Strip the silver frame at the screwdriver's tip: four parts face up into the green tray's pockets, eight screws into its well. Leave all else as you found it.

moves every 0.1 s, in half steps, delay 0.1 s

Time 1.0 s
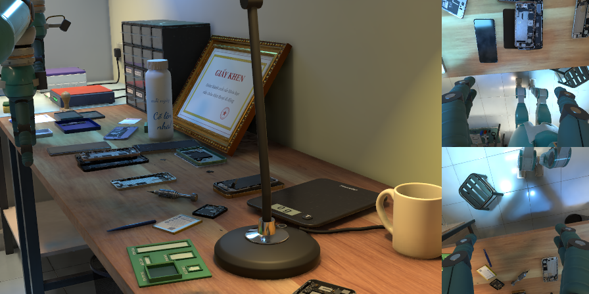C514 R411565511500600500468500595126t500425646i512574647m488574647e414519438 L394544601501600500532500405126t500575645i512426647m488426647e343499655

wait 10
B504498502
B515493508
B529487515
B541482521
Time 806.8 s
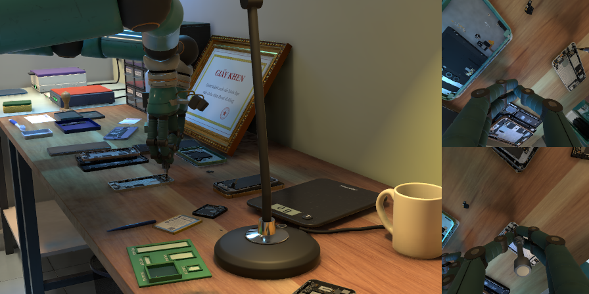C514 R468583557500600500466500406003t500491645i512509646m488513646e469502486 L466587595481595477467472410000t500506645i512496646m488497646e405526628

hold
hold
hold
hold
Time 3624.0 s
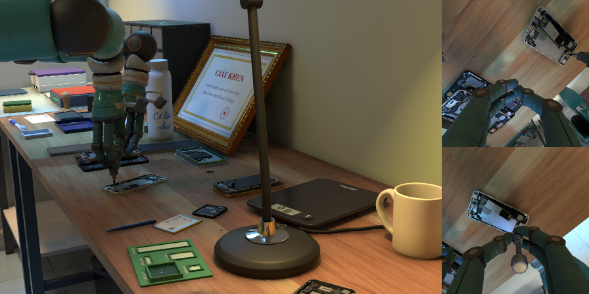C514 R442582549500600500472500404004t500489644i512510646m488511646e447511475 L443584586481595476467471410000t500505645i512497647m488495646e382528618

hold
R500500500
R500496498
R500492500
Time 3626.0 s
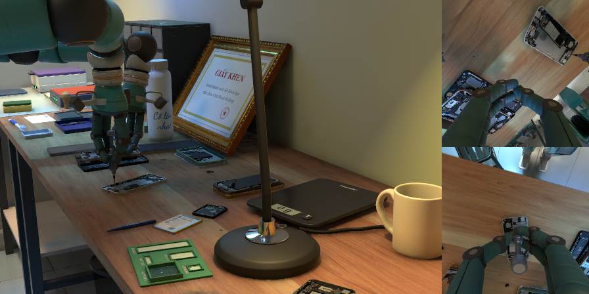C514 R442580547500600500446500584004t500489644i512510646m488511646e447507474 L443584586481595476467471410000t500505645i512497647m488495646e382528618

R498500500500604500500
R496500501500596500500
R496502501500560500500
hold
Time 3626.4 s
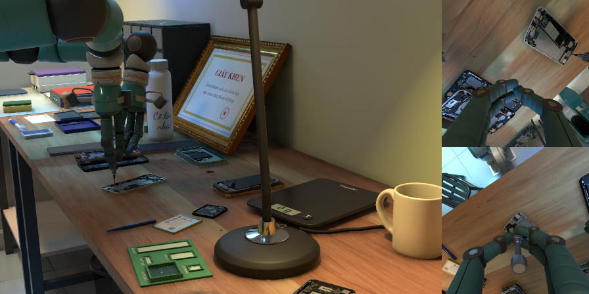C514 R441580547499600499514501599004t500489644i512510646m488511646e447506474 L443584586481595476467471410000t500505645i512497647m488495646e382528618

R500498500500504500500
hold
R502500500
R502500500500506500500
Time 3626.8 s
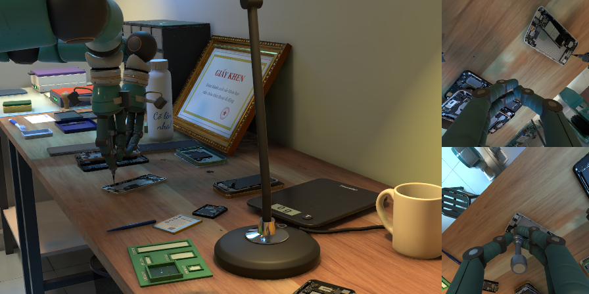C514 R441580547500600500518501598004t500489644i512510646m488511646e447505474 L443584586481595476467471410000t500505645i512497647m488495646e382528618

R500500500500542500500
R498500500500582500500e500496500
R496500503500602498500
R496500503500606498500e499490504
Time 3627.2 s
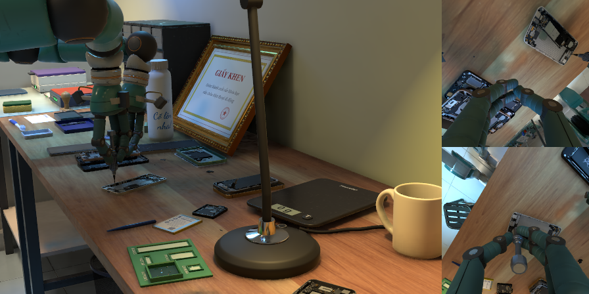C514 R441580547500600499555501584004t500489644i512510646m488511646e447505475 L443584586481595476467471410000t500505645i512497647m488495646e382528618

R499498504502606500500
R498500502502606500500
R500502502500606500500e499492504
R500500502500606500500
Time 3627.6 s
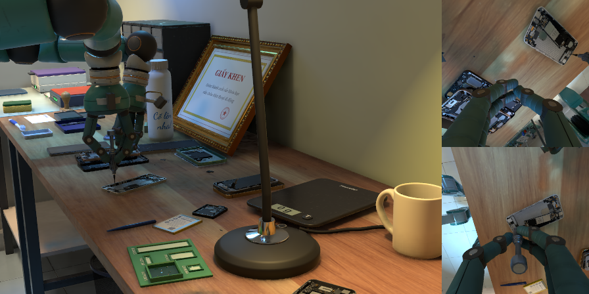C514 R441580548500600500598500521004t500489644i512510646m488511646e447504476 L443584586481595476467471410000t500505645i512497647m488495646e382528618

R501498504500606500500
R501500504500606500500
R502500502500606500500e499494504
R502500502500598500500
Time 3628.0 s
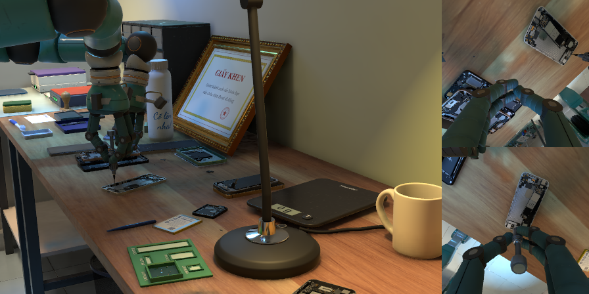C514 R441580548500600499589500454004t500489644i512510646m488511646e447503476 L443584586481595476467471410000t500505645i512497647m488495646e382528618

R500504502502562500500
R500512498500524500500
R500512498
R500510500
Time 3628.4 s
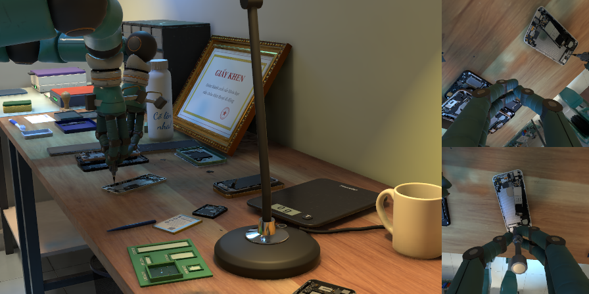C514 R441581548499600499558500418004t500489644i512510646m488511646e446503477 L443584586481595476467471410000t500505645i512497647m488495646e382528618

R500506500
R500504500
R500504500
hold
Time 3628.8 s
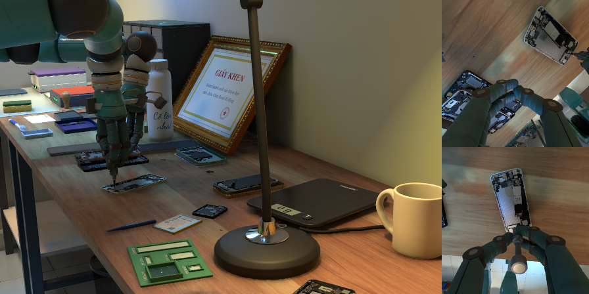C514 R441582548500600499558500419004t500489644i512510646m488511646e447504477 L443584586481595476467471410000t500505645i512497647m488495646e382528618

R500504500
hold
hold
hold
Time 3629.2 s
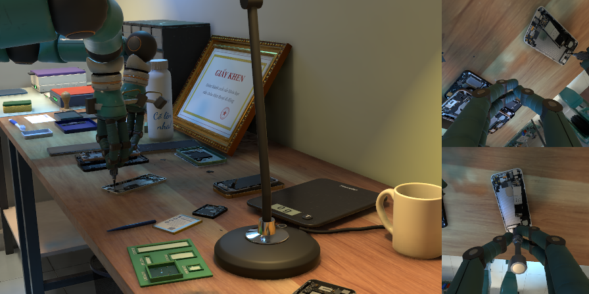C514 R441583548500600499558500419004t500489644i512510646m488511646e447504477 L443584586481595476467471410000t500505645i512497647m488495646e382528618

hold
hold
hold
hold
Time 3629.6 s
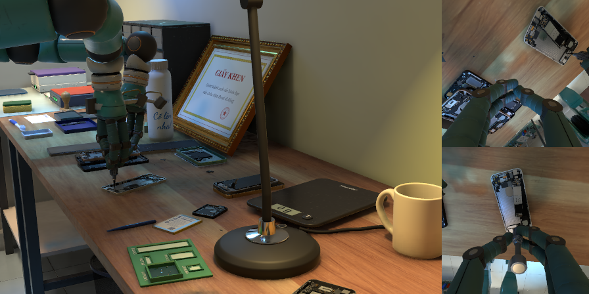C514 R441583548500600499558500419004t500489644i512510646m488511646e447504477 L443584586481595476467471410000t500505645i512497647m488495646e382528618

hold
hold
hold
hold
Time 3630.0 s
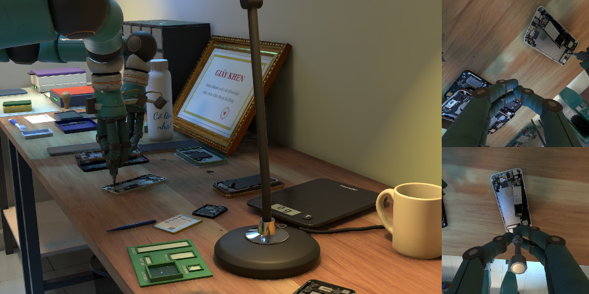C514 R441583548500600499558500419004t500489644i512510646m488511646e447504477 L443584586481595476467471410000t500505645i512497647m488495646e382528618

R500504498500468500500
R498504498500436500500e500500500
R497504496500412500500
R497504496500398500500
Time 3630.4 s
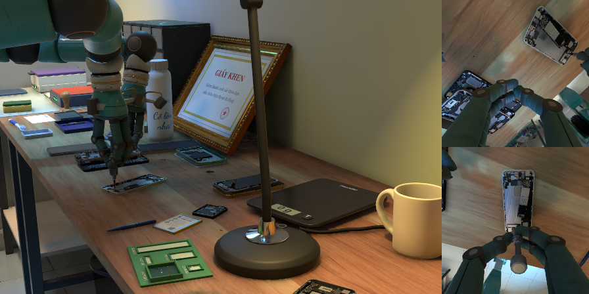C514 R441583548500600500585500447004t500489644i512510646m488511646e447504477 L443584586481595476467471410000t500505645i512497647m488495646e382528618

R499504496500390500500e501506496
R499504496498390500500
R499504496498390500500m500483492
R499504496500390502500e501506494
